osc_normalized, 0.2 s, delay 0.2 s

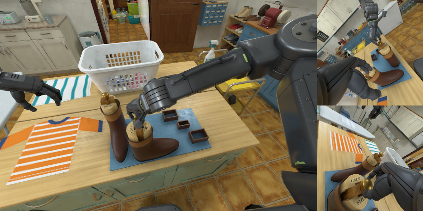R 420 46 321, 0 0 -100, 71 71 0, 15, tips 9 20 105, 17 57 106, 5 37 59, -8 35 53, -18 34 47. L 434 319 419, -1 0 -100, -37 93 0, 52, tips 13 -7 105, 20 -72 105, 6 -72 105, -8 -34 55, -18 -33 50. Base. Head -6 48. Camera 132 -6 716, 66 -7 -74, -10 -100 0

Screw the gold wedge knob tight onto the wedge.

[0.000, 0.000, 0.000, 0.000, 0.000, 0.000, 0.59, -0.019, -0.134, 0.030, -0.022, 0.125, 0.030, 0.000, 0.000, 0.000, 0.000, 0.000, 0.000, 0.000, 0.000, 0.000, 0.000, 0.000, 0.000, 0.000, 0.000, 0.000, -0.30, 0.000, 0.000, 0.000, 0.000, 0.000, 0.000, 0.000, 0.000, 0.000, 0.000, 0.000, 0.000, 0.000, 0.000, 0.000, 0.000, 0.000, 0.000, 0.000, 0.000]
